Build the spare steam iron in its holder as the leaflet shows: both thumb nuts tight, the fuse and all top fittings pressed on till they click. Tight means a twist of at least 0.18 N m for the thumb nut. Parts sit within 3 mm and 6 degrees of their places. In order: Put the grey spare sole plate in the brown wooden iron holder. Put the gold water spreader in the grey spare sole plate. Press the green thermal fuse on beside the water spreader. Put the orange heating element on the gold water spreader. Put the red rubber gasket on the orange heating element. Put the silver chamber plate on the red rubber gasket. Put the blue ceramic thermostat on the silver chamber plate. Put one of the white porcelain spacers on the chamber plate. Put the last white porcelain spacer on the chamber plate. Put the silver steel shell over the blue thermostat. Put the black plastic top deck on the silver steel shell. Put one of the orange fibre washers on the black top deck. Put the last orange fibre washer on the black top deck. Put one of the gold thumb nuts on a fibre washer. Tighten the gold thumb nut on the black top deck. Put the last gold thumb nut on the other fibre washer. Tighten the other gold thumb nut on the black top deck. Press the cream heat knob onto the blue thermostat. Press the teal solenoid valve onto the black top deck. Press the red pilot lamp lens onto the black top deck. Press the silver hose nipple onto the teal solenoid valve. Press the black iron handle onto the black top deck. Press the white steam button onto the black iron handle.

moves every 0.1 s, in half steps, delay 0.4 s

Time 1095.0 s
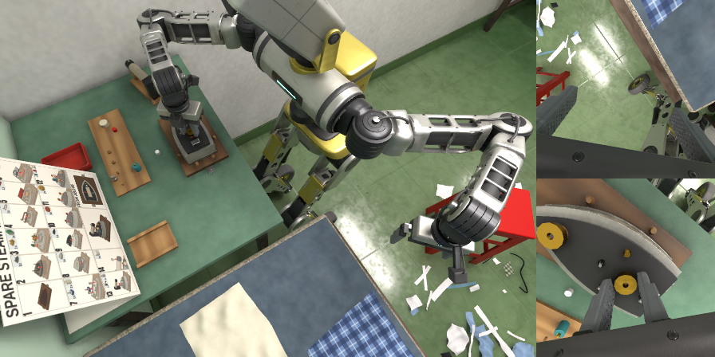C564 R436692380500600500600500491029e412651446 L585681291500600500404500529110e628644346

hold
R500500500500500500471
hold
hold
hold
R499500499500504500500
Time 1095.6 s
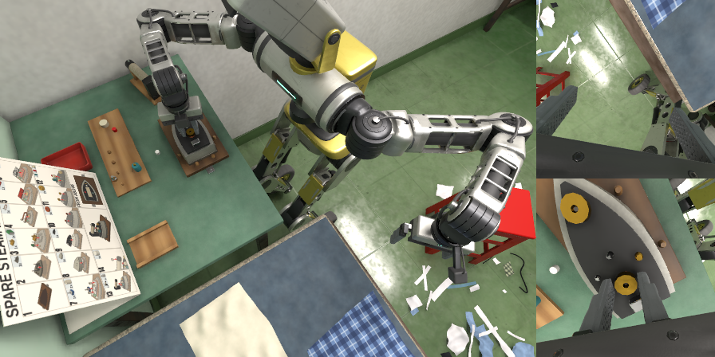C564 R436692380500600500598500522029e412651446 L585681291500600500404500529110e628644346

R499500499500536500500
R499500499500576500500
R500500500500598500500
R500500500500604500500
R500500500500604500500e500492503
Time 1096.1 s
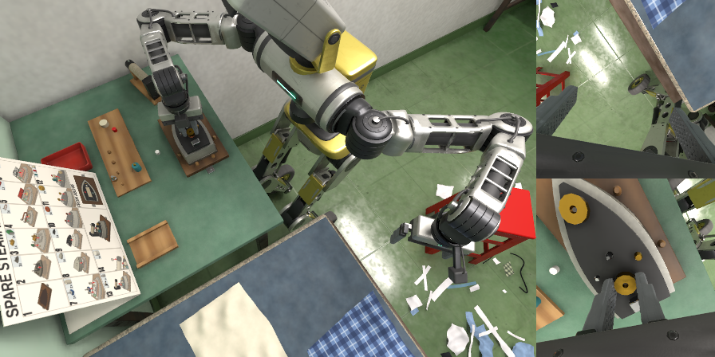C564 R436692380500600500598500517024e412652446 L585681291500600500404500529110e628644346

R500500500500602500500
R500500500501602501500
R500500500501604501500
R500500500500604500500
R500500500500604500500
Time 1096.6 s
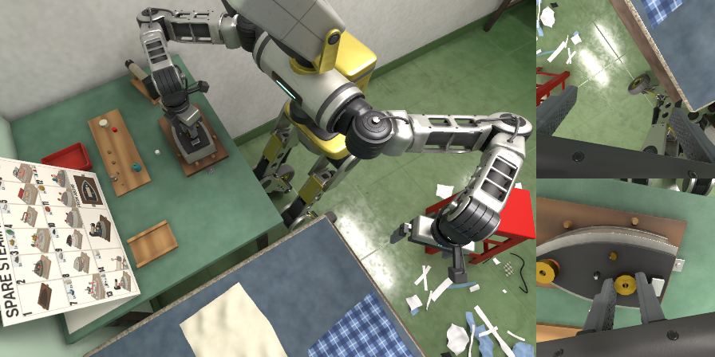C564 R436692380501600500573499432024e412651447 L585681291500600500404500529110e628644346

R500500497500602500500
R500500497500602500500e500492497
R500500497500604500500
R500500497500604500500
R500500497500604500500
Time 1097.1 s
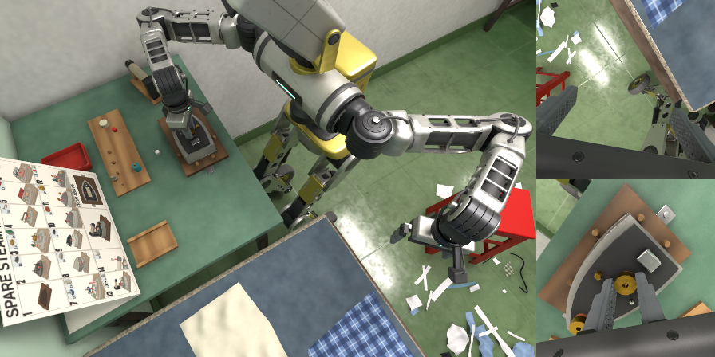C564 R436692380500600500484500401024e412651447 L585681291500600500404500529110e628644346

R500500497500604500500
R500500497500602500500
R500500497500602500500
R500500497500604500500e499492501
R499500496500604500500
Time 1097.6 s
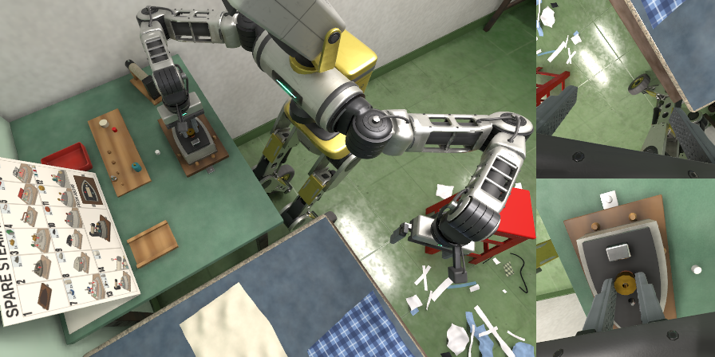C564 R436692380500600500409500458024e412650447 L585681291500600500404500529110e628644346

R497500497500604500500
R497500497499604501500
R497500497499604501500
R497500497500604500500
R497500497500604500500
